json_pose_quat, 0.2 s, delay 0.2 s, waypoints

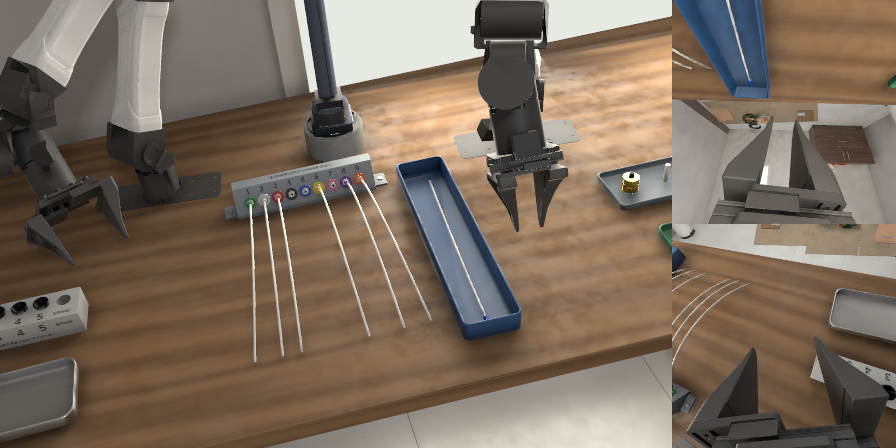R 317 -334 917, 62 38 -68, 56 -83 4, 75. L 401 219 919, 53 5 -85, 4 99 9, 27. Camera 1098 -3 1542, -77 -1 -64, 9 99 -12
{"right": {"position": [0.317, -0.334, 0.917], "rotation": [0.097, -0.875, -0.277, -0.385], "gripper": 0.075}, "left": {"position": [0.401, 0.219, 0.919], "rotation": [0.274, 0.034, 0.960, 0.038], "gripper": 0.027}}

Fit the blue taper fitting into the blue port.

{"left": {"position": [0.422, 0.194, 0.902], "rotation": [0.262, -0.014, 0.965, 0.029], "gripper": 0.018}}
